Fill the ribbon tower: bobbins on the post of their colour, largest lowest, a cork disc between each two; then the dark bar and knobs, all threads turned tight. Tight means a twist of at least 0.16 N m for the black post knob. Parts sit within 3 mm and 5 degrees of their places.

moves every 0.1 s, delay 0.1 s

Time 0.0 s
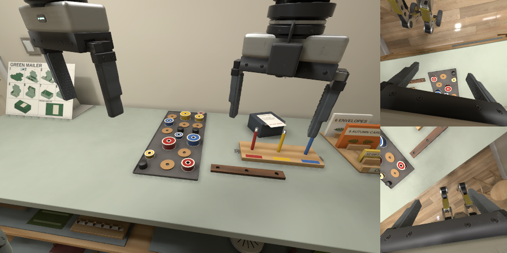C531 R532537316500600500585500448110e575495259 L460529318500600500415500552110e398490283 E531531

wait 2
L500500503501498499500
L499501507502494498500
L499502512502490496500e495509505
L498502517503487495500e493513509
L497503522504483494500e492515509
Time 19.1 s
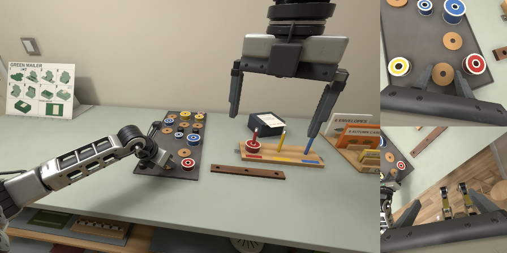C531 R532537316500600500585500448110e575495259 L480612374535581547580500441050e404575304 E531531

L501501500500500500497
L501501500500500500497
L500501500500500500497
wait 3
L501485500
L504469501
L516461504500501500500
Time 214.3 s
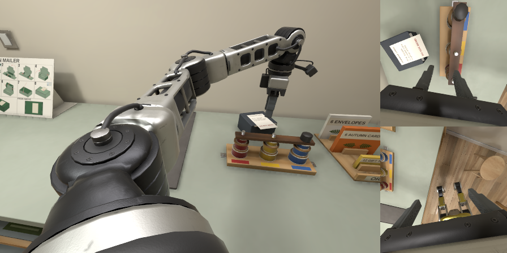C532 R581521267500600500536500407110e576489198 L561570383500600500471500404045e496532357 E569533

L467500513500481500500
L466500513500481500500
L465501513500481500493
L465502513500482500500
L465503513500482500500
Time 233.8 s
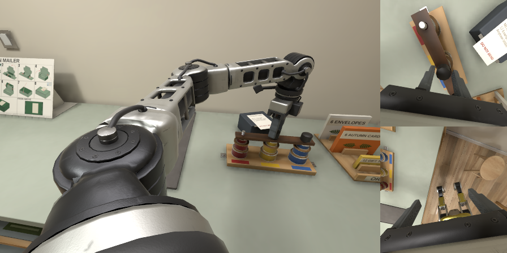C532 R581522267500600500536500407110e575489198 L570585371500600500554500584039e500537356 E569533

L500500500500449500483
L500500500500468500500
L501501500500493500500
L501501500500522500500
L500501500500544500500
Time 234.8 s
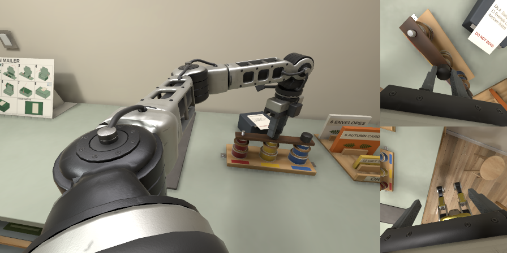C532 R581522267500600500536500407110e575489198 L570585371500600500595500532031e500537356 E569533

L500501500500556500500
L500501500500555500500
L500501500500555500500
L500501500500555500500
L500501500500555500500
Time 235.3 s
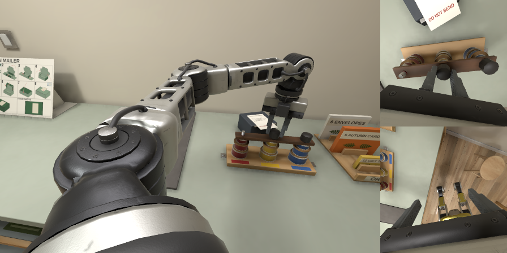C532 R581522267500600500536500407110e575489198 L570585371500600500575500434031e500537356 E569533

L500501500500556500500
Re500501500 L500501500500556500500e501497500
L500501500500555501500
L500501500500555500500
L500501500500555500500
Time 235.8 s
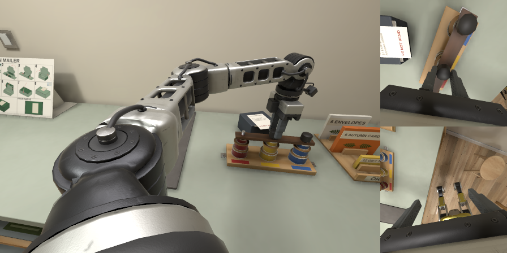C532 R581521267500600500536500407110e575489198 L570585371500600500481500402031e500536356 E569533

L500501500500555500500
L500501500500556500500
L500501500500556500500
L500501500500555500500
L500501500500555500500
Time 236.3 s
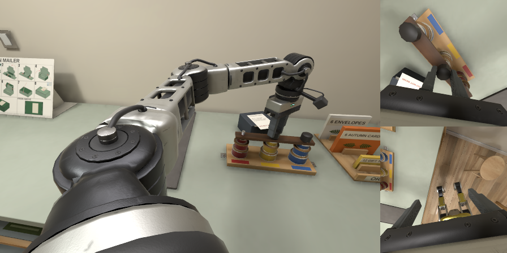C532 R581521267500600500536500407110e576489198 L570585371500600500406500467031e500537356 E569533

L500501500500556500500
Re500500500 L500501500500556500500e500496500
L500501500500555500500
L500501500500555500500
L500501500500555500500
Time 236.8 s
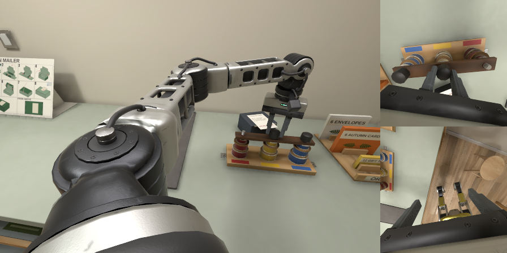C532 R581521267500600500536500407110e576489198 L570585371500600500424500565031e500536356 E569533

L500500500500552500500
L500500500500532500500
L501500500500511500500
L501500500500502500500
hold
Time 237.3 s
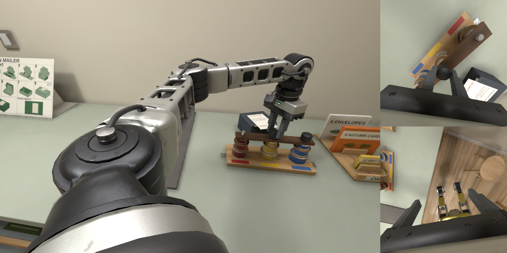C532 R581521267500600500536500407110e576489198 L570585371500600500464500593031e500536356 E569533

L500500500500500500510
L500500500500500500508
L500500500500496500500
L500500500500476500500
L500500500500456500500
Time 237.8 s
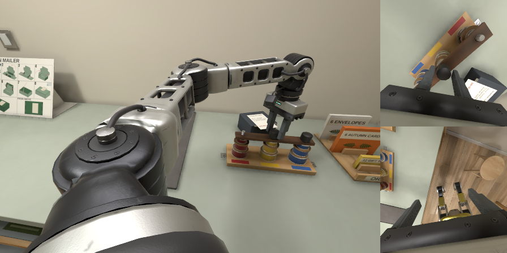C532 R581521267500600500536500407110e575489198 L570585371500600500450500587039e500536356 E569533

L500500500500447500500
L500500500500445500500
L500500500500445500500
L500500501500445500500
Re500500500 L500500501500444500500e500497500
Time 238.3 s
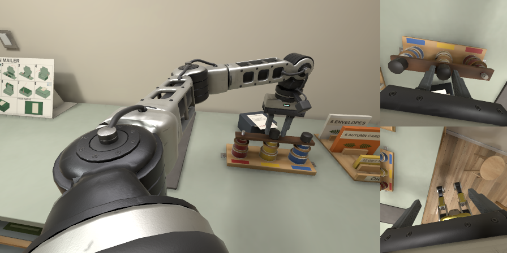C532 R581521267500600500536500407110e575489198 L570585371500600500400500503039e500537356 E569533

L500500500500444500500
L500500500500445500500
L500501500500445500500
L500500500500445500500
L500499499500445500500
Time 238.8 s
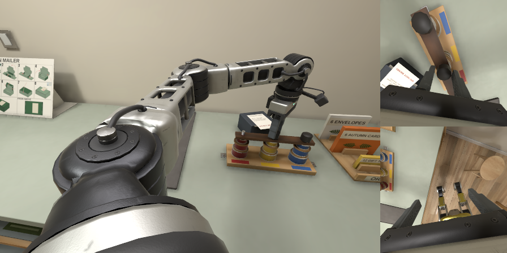C532 R581521267500600500536500407110e575489198 L570585372500600500447500415039e500536356 E569533

L500500500500445500500
L500501500500445500500
L500500500500444500500
L500500500500444500500e500497501
L500500500500445500500
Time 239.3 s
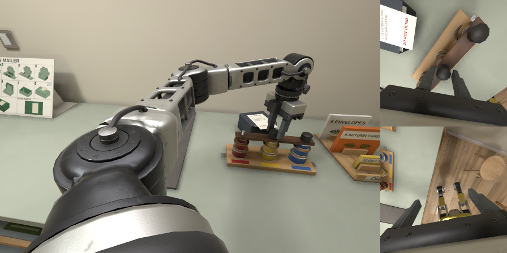C532 R581522267500600500536500407110e576489198 L570585371500600500547500412039e500537356 E569533

L500500500500445500500
L500500500500445500500
L500500500500445501500
L500500500500445501500
L500500500500445500500
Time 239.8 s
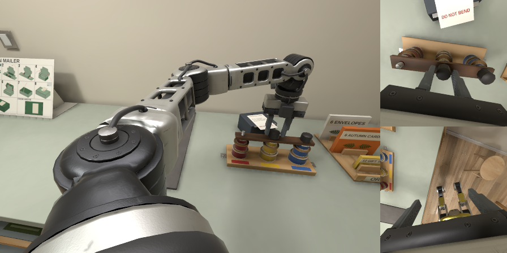C532 R581522267500600500536500407110e576489198 L570585371500600500600500496039e500537356 E569533

L500500500501445500500
L500500500500444500500
L500500500500444500500e500498501
L500500500500445500500
L500499500500445500500
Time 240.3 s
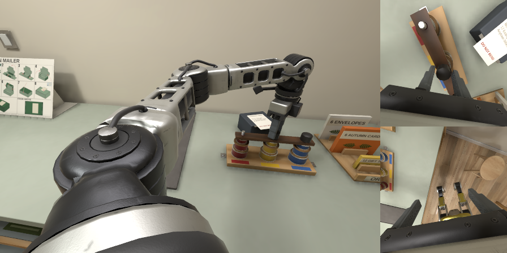C532 R581522267500600500536500407110e575489198 L570585371500600500554500584039e500537356 E569533

L500500500500449500484
L500501500500468500500
L500501500500493500500
L500501500500522500500
L500501500500544500500
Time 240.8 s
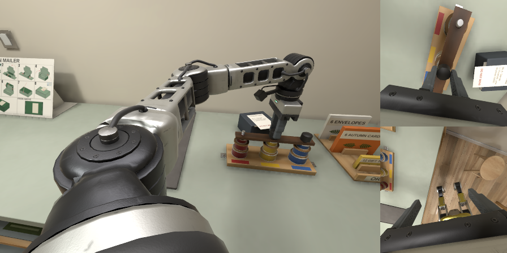C532 R581521267500600500536500407110e575489198 L570585371500600500522500597031e500537356 E569533

L500501500500553500500
L500501500500555500490
L500501500500556500500
L500501500500556500500e499497501
L500501500500555500500
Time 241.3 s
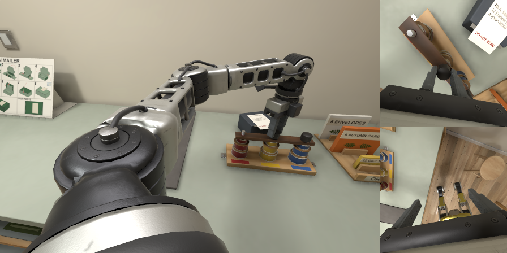C532 R581522267500600500536500407110e576489198 L570585371500600500595500531031e500537356 E569533

L500501500500555500500
L500501500500555500500
L500501500500555500500
L500501500500556500500
L500501500500556500500
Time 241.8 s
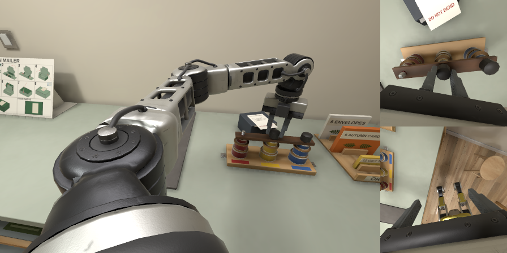C532 R581522267500600500536500407110e576489198 L570585371500600500575500434031e500537356 E569533

L500501500500555500500
L500501500500555500500
L500501500500555500500
Re500500501 L500500500500556500500e501496500
L500500500500556500500
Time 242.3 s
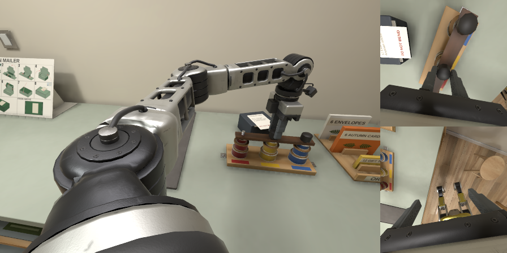C532 R581522267500600500536500407110e576489198 L570585371500600500481500402031e500536356 E569533

L500500500500555500500
L500500500500555500500
L500500500500555500500
L500500500500555500500
L500500500500556500500
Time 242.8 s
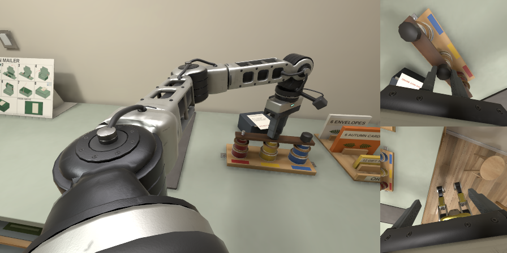C532 R581522267500600500536500407110e575489198 L570585371500600500406500467031e500536356 E569533

L500500500500556500500
L500500500500555500500
L500500500500555500500
L500500500500555500500
Re500500501 L500500500500556500500e500496500
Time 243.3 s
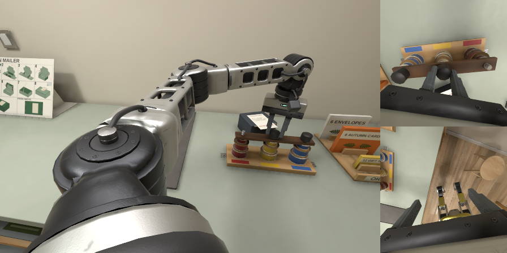C532 R581522267500600500536500407110e576489198 L570585371500600500424500565031e500537356 E569533

L500500500500552500500
L500500500500532500500
L500500500500511500500
L500500500500502500500
hold
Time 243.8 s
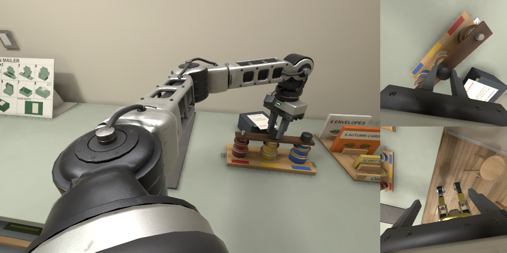C532 R581521267500600500536500407110e576489198 L570585371500600500464500593031e500536356 E569533

L500500500500500500510
L500500500500500500509
hold
hold
L500500500500496500500
L500500500500478500500
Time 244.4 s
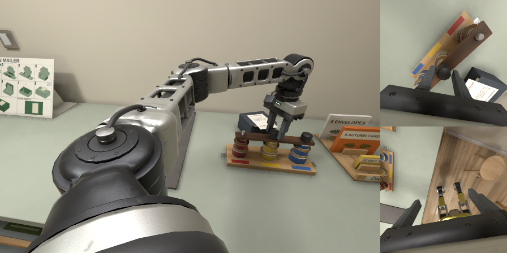C532 R581521267500600500536500407110e576489198 L570585371500600500464500593040e500536356 E569533

L500500500500459500500
L500500500500450500500
L500500500500448500500
L500500500500448500500
L500500500500448500500
